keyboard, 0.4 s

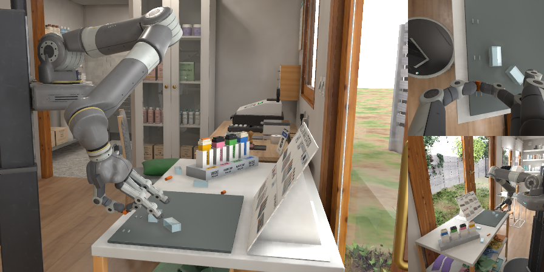R -209 385 1037, 26 92 28, 95 -19 -26, 5, tips 0 -11 157, 30 110 169, 0 17 159, -30 107 169. Base. Camera 438, 0 17 99, 100 -1 0

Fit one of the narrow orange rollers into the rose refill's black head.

> d2 r2 w2 x2 ring 0 1 0
